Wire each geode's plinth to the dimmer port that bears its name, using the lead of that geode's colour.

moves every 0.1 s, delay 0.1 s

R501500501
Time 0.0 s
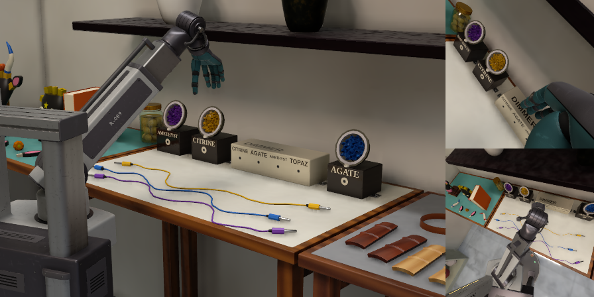C514 R482581790501600500541499591093t515490622i521603619m504605623r487605619l472601598e458549755

B496497500
B485490500
R501500499 B473482500
B467478500
B469479501
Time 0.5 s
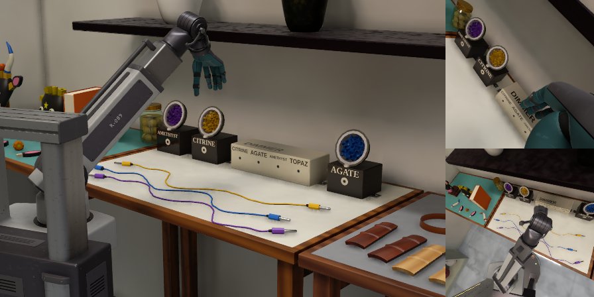C514 R485581778501600500541499591093t515490622i521603619m504605623r487605619l472601598e461549743

B476484501
B489493500
hold
hold
hold
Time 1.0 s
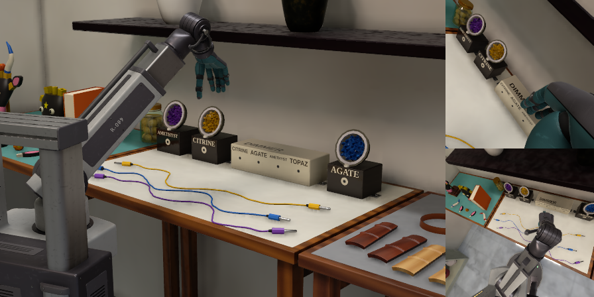C514 R486581772501600500540500591093t515490622i521603619m504605623r487605619l472601598e462549736

hold
hold
hold
hold
R501499501
R501494501e500493499
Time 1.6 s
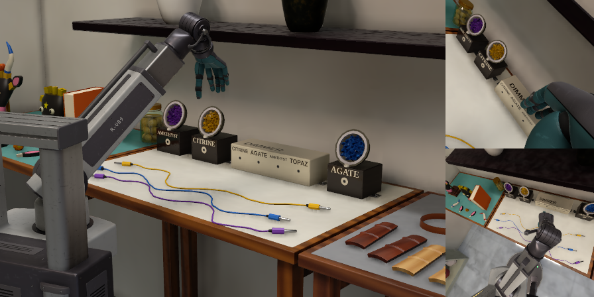C514 R486581771501600500541499591093t515490622i521603619m504605623r487605619l472601598e462549736

R500487501e500487500
R500481502e500481500
R501476502e500476500
R501475501e501475500
R501477501e500477500
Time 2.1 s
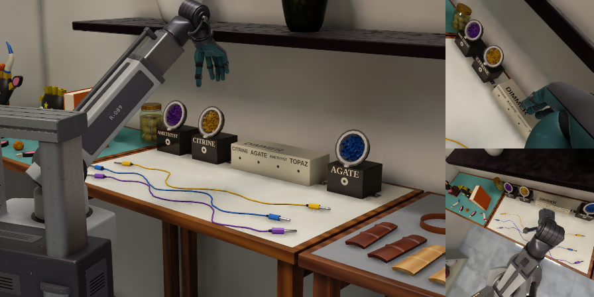C514 R486570771501600500541499591093t515490622i521603619m504605623r487605619l472601598e462537736

R501481501e500480499
R500483501e500482500
R500480501e500480500
R501479501e499478500
R501480502e501480500
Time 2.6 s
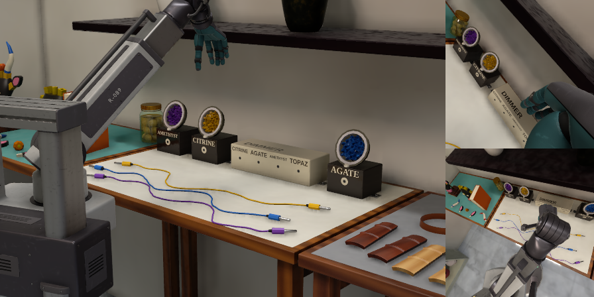C514 R486558771501600500541499591093t515490622i521603619m504605623r487605619l472601598e462526736

R501481502e500480500
R501483501e500482499
R501490501e500489499
hold
hold
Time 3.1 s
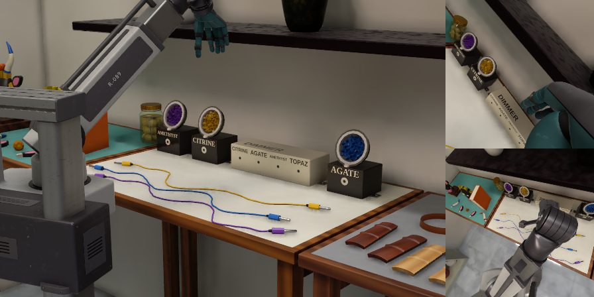C514 R486551771501600500540499591093t515490622i521603619m504605623r487605619l472601598e462519736

hold
hold
R500499501
hold
Ri499500500m500491501r500497501
R501500502i497500500m500472498r500478503l501490505
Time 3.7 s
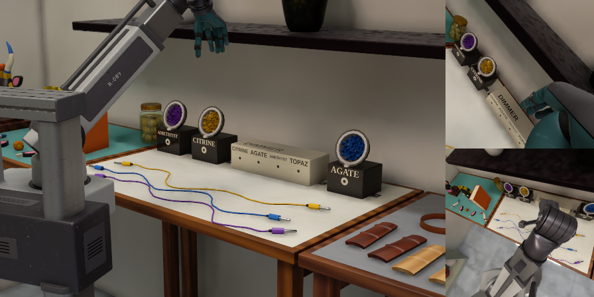C514 R485551771501600500541499591093t515490622i521603619m504605623r487605619l472601598e462519736

Ri495500500m501447483r501450493l503466506
Rm502445468r503435467l507442491
Ri497500500m502462468r503453460l508446473
Rr502477467l505468472
Rm501495491r501494485l504487478
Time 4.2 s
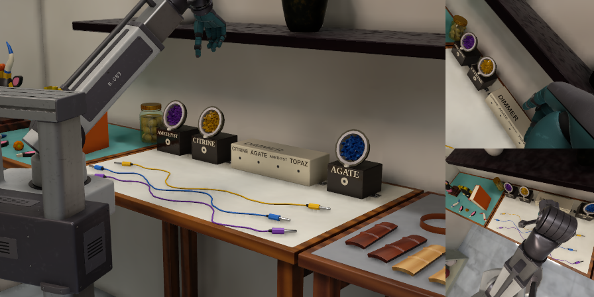C514 R486551771501600500541499591066t515490622i516603619m506539593r490535589l478539587e462519736

Rr501498494l503496490
R500501502t500503500i500498501r501499497l502498494
R498505506t500506500i500495502
R495511511500500501500t500509500i500492502r500500499
R490519518t500510500i500491502
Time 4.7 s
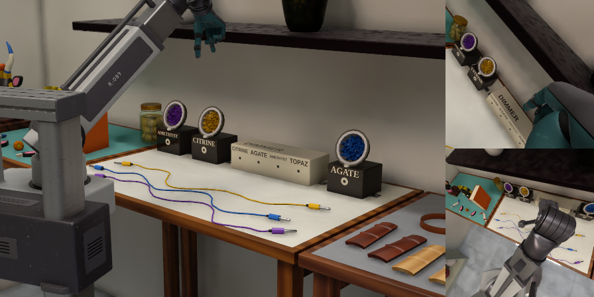C514 R485552773500600500541499591059t515494622i515600620m506537587r492531578l481532571e461521738

R485526526501499501500t500509498i500491499
R481532531501499502500t500511491i500491495
R480534533501499502500t500511488i500491490
R480535534501499502500t500509488i500491486
R479535534501499502500t501509491i501490489
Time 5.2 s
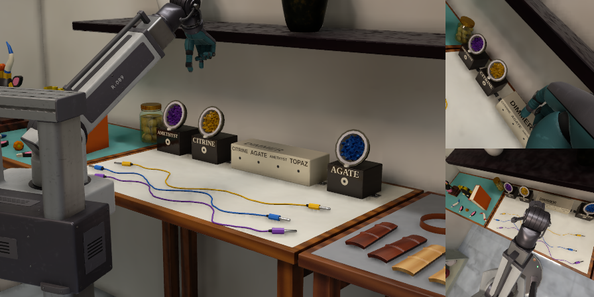C514 R475569788497600501539500592034t515512612i515584614m506537587r491531578l481532571e453536749

R479535535501499503500t501505496i501496494
R479535535501499503500t501505497i501496498
R478535534502499502500t500505499i500496499m500499499r500500499l501500499
R478534533502499502500t500500499i500499500r499500500
R478534532501499502500t500500499r499500500l501500500
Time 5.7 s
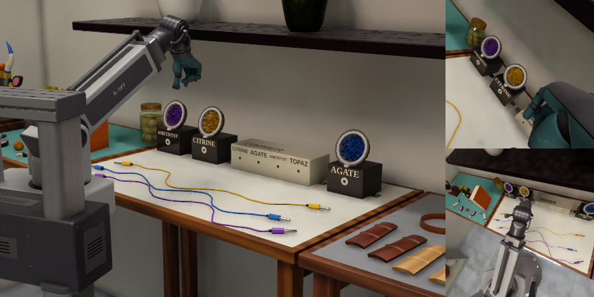C514 R463588807493600503537500593020t516521606i517575605m507536587r491532578l481532571e444552763

R477535532501499502500i500501500r500499500
R476535532502499502500i500499500m500501500r501500500
R476535532502499502500i500499500
R476535531501499502500
R476535530501499503500
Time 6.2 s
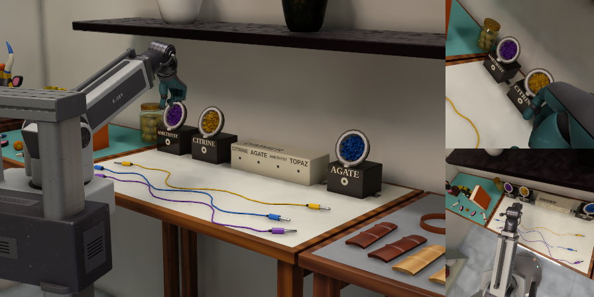C514 R449608824489599504535500594020t516521605i517575605m507536586r492531578l482532571e435568776

R476534528
R476535528502499502500
R475535528502499502500
R475535527501499503500
R476535527501499503500
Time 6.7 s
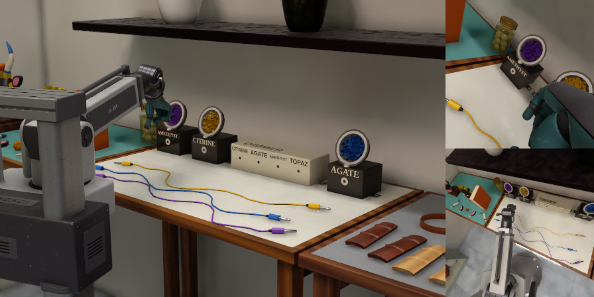C514 R435627840485599505533500594020t516521605i517575605m507537586r492532578l482532571e426584788

R476535527
R476535526501500502500
R477534525501499503500
R478532524
R480529522501499502500
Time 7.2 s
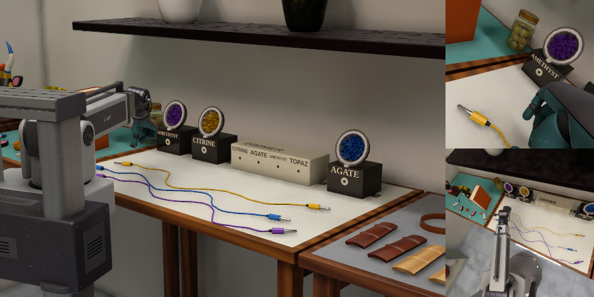C514 R421646854481598506532501595020t516521605i517575605m507537586r492532578l482532571e418599801

R482525520
R485521517501500501500
R490515512
R494509508
hold
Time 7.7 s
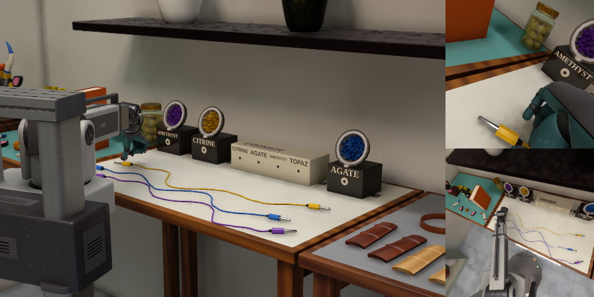C514 R412658863479598507531500595020t516521605i517575605m507537586r492532578l482532571e412608808

hold
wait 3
R502500500
hold
hold
R502504501t500501500i500499500
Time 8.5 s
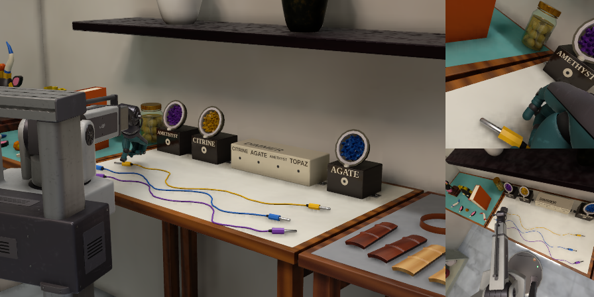C514 R412658864479598507531500595020t516521605i517575605m507537586r492532578l482532571e412608808

R503510500t501504499i501496500
R503513500i501495500
R503513500t501504499i501495500
R502510500t500503500i500495500
R501507500t500503500i500495500
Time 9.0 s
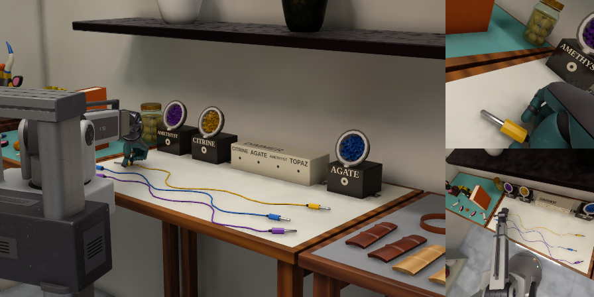C514 R413664864479598507531500595012t517525604i518569605m507537586r492532578l482532571e413613808

Ri500495500
Rt500503500i500495500
Rt500503500i501495499
Rt500503500i501495499
Rt500503500i501495499
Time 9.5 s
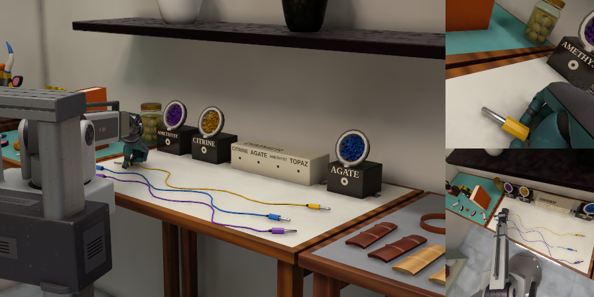C514 R413665864479598507531500595004t517530604i519562605m507537586r492532578l482532571e413614808

Rt500503500i500495499
R501500501501500501500t500500499i500499499r499500499
Rt501503498i501497498m500499498r499499497l501500498
R502495500500501500500t501506496i501494496m500498496r500499496l501499496
R504487499500503500500m500498496r500499496l502499496
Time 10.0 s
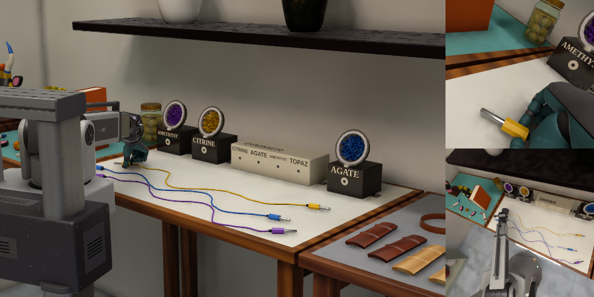C514 R413664864479597508532500595001t518532603i519560604m507536585r491531576l482532569e413614808

R508476499500508500500t500502499i501496498m500498496r500499496l502500496
R512468498500513500500t499500500i500497499m500498496r500499496l502500496
R516473496500518500500i501496498m500499496r500499496l501499496
R520482495500522500500t499501498i501495497m500499496r500499496l501499496
R522491496500525500500t500503498i501494497m500499496r500499496l501499496
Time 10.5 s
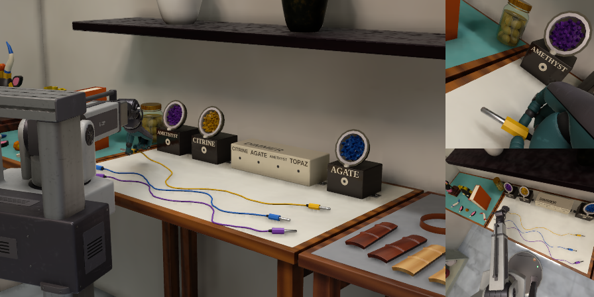C514 R420651862481597514557499582000t518532604i519560604m507533578r492529571l483530562e412603806

R522497496499526500500t500504498i501494497m500499496r500499496
R522499496499526499500t500504498i501493497m500499496r500499496l500500498
R522500496500526499500t500505497i502492496m500499496r500500496
R522500496500526499500t500504497m500500496r500500496l500501499
R522500495500526499500l500501499
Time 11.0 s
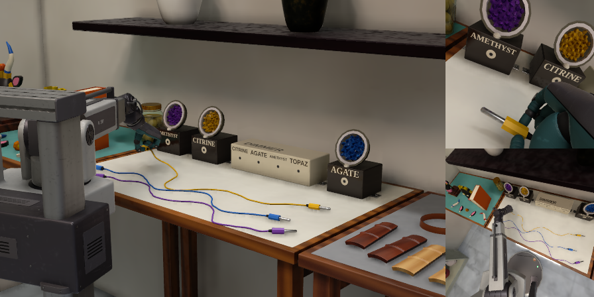C514 R433650860490597521589500545000t518534604i519560604m507532572r492529566l483530558e410602809

R522500496500526500500i501492495m500501498r500500497
R522500496499526500500
R522500496499526500500
R522500496499526499500
R522500496499526499500
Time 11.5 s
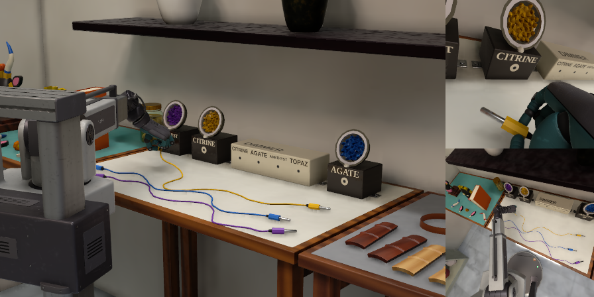C514 R445649857501597523600500497000t518534604i519560604m507533570r492528565l483531557e412601818

R522500496500526500500
R522500496500526500500
R522500497499525500500
R523502500499524500500
R524506504499522500500t500502498i501493496r500500498l501500500
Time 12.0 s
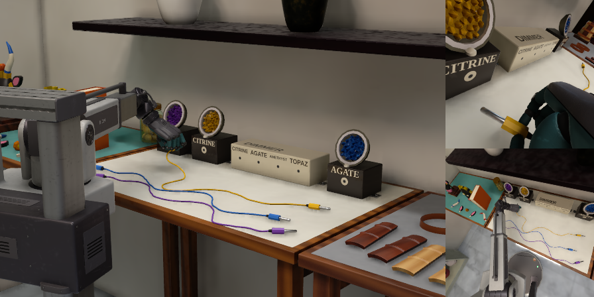C514 R457649855512597520587500450000t518534604i519560604m507533570r492528564l483531557e420601831

R524510510499518500500t500501498i501494496
R523513515500514500500t499498499i500496498
R518512514500509500500t499499499i500495498m500500501r500501499l501500502
R511509510500504500500t499501499i500495498
R505504505500501500500i501497498
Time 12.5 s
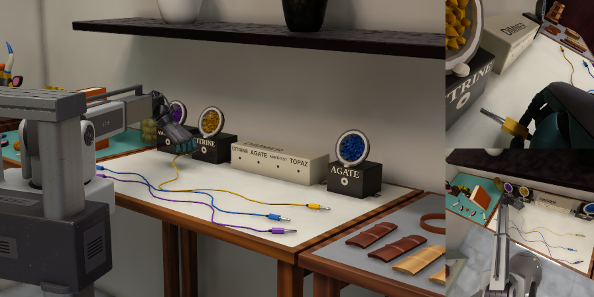C514 R467655861516597517573500432000t517532604i519559604m507533571r492529564l483531557e430606845

Rt500501499m500500501r499500499
R501500500m500500502r499500500l500500502
Rm500500502l500500503
Rm500500502
hold
R501500501500501500500
R503500502
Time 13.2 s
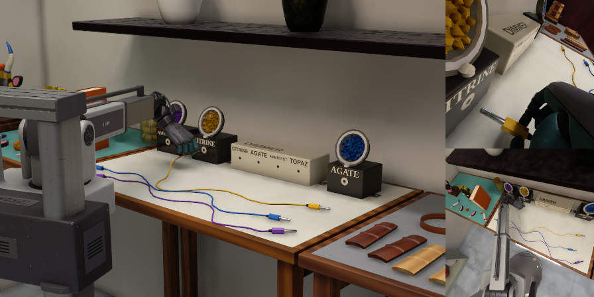C514 R468655861516597517573500431000t518532604i519560604m507533573r492529566l483531559e430607846

R506501505499502501500
R509502507499503501500
R509501507
R507501507500501500500
R506500506
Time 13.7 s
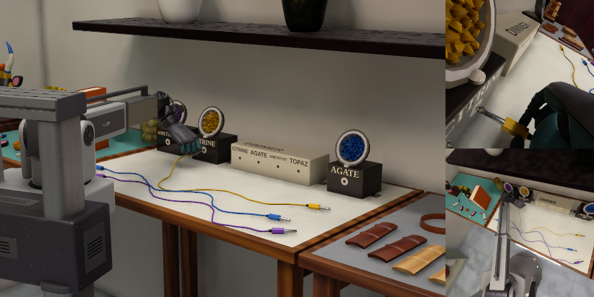C514 R471656864516598515570500429000t518532604i519560604m507533573r492529566l483531559e434607850

R505500504
R503500503
hold
R501500500
hold
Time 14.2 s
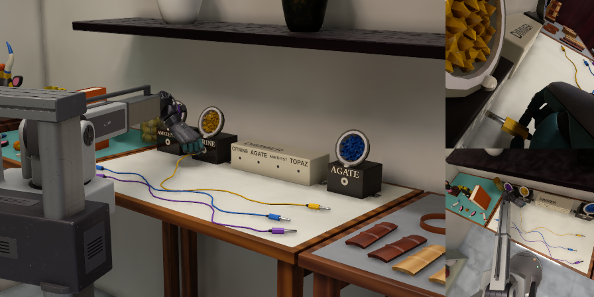C514 R473656866516598515570500429000t518532604i519560604m507533573r492529566l483531559e435607852

hold
hold
hold
R500500500
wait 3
Rt500504498i500494498m500500501r500501500l501500502
Rt501509496i502491495
R502500501t501510495i502489494m500500499r500500498l501500500
R503500502t501511494i502487492m500500497r500500496l501500499
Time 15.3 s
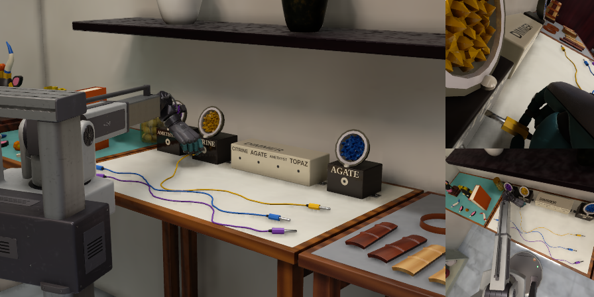C514 R473656866516598515570500429000t518534604i520560604m507533574r492530567l483531559e435607852

R504500503l501500498
R504500503t501510495m500500498
R505500506t501513493i499485490
R507500508t501515491i498483488m500500499
R508501508t501518488i500481486
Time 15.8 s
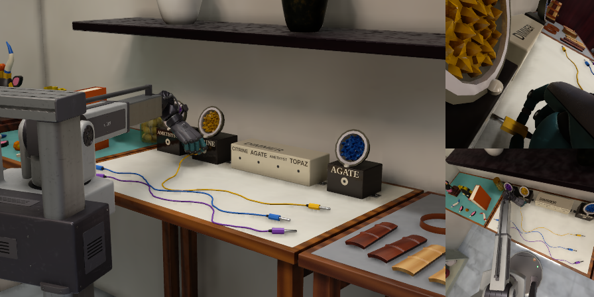C514 R475656868516598515570500428000t517534604i519560604m507533571r492529564l483531557e437607854

R509501508t503520486i504479484
R509501509t504522485i505477482r499500498
R510501510t505522484i505476481
R510501509
R508502507
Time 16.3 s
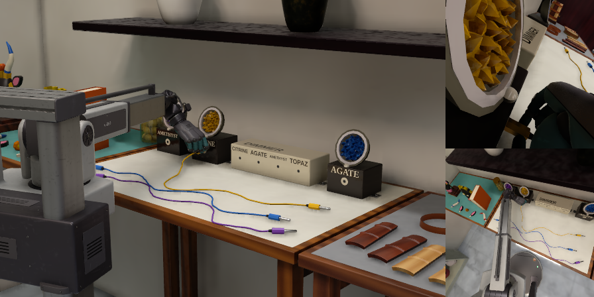C514 R477656871516598515570500428000t516535604i519559604m507533570r492529564l483531557e440607858

R507501505
hold
R506502505
hold
Rt504518488i504481486r500500499
R505502503t501506497i501493496l501500500
R503502501t500499500i500501500r499500500l499500500
R502502500499500501500r499500500l500500501
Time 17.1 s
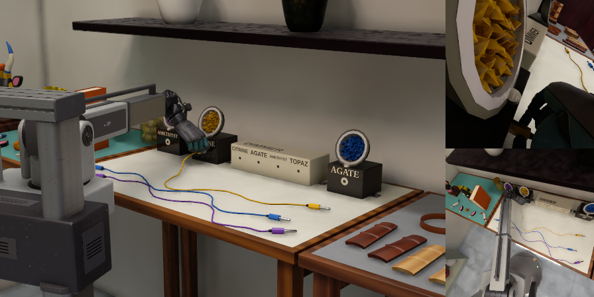C514 R477656872517597516570500428000t515535604i518561604m507533570r492529564l483531556e440608858

R502502499t500499500r499500500l501500500
Rt500499500i500500501r501500500l501500500
R501500499t501496501i500502501
R499496497t500493500i499507501m500500505r500500503l500500502
R496490494t500489501i498511500m500502509r499501506l500501506
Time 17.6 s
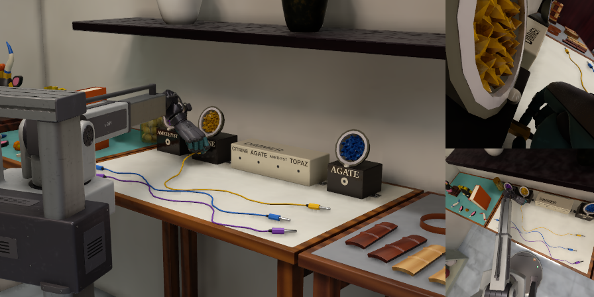C514 R477656871516598515570500428002t516531605i519563605m507533570r492529565l483531556e439607857

R488480489500497500500t500490500i498511500m500502509l500501510
R479475485500493500500t501494501m499503509l500500506
R469482486500485500500m499502507r500501503l500500503
R462493488500478500500m500502506r500501503l500500505
R461500490500475500500m500501503r500501503
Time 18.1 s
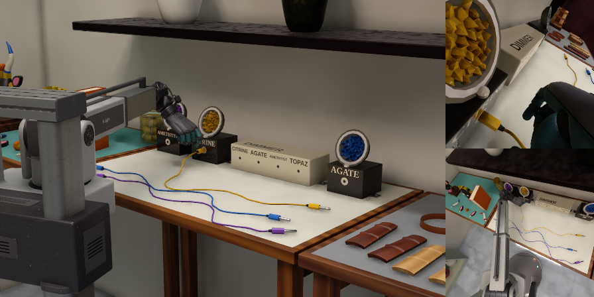C514 R465647865513598518581500441020t516521605i517576605m506536584r492530572l482531565e425599843

R461502491500474500500m500501502r500501503
R461503492500474501500m500500501r500500502l501501502
R461503492500474501500r500500502l501501502
R461503492501474500500
R461503492501474501500l500501502
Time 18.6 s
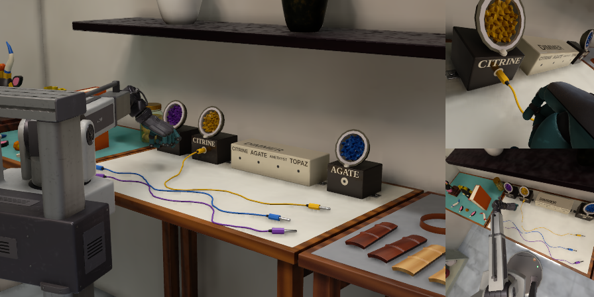C514 R442648861504598522599499488020t516520605i517576605m506536587r492531577l482531569e407600823

R462503492500474501500
R462503492500474501500
R461503492500473501500
R462503493500474501500
R462503493500474501500
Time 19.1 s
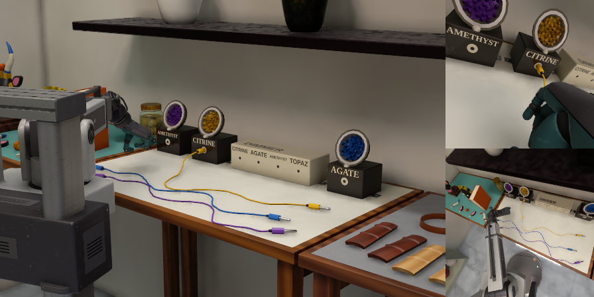C514 R419650856493598520593499538020t516520605i517576605m506536587r492531578l482532570e396601806

R461503493500474501500
R462506493501475501500
R462511493500478501500
R467516494500483502500
R473519496500488502500
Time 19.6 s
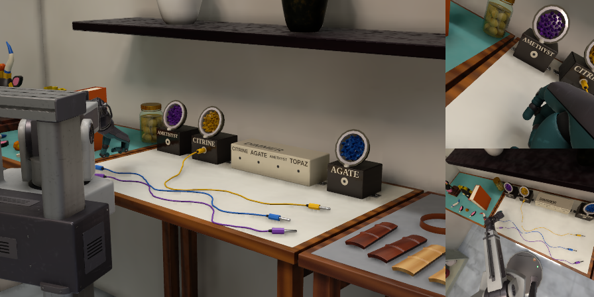C514 R397654852485598515566499575020t516520605i517576605m506536587r492531578l482532570e388605796

R482516497500493501500
R489512498500497501500
hold
R500502500
hold
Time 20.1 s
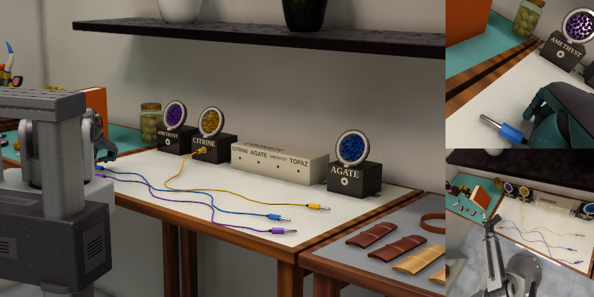C514 R389660851482597514559499581020t516520605i517576605m506536587r492531578l482532570e385609794

hold
hold
hold
R502500501
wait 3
R502503501500499500500t501503499i501496500
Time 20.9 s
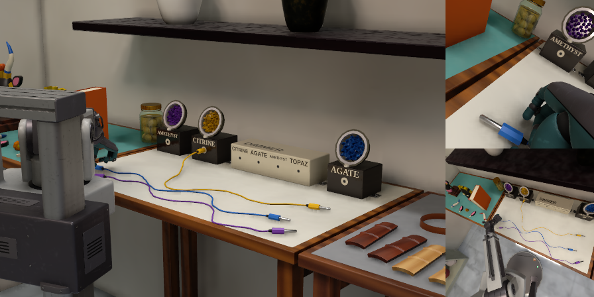C514 R389660851482597514559499581020t516520605i517576605m506536587r492531578l482532570e385610794

R503507501t501504499i501495500
R503510501499499500500t501504499i501495500
R502510501t500504499i500495500
R501508501500499500500i500495500
R501505501t500503500i500495500
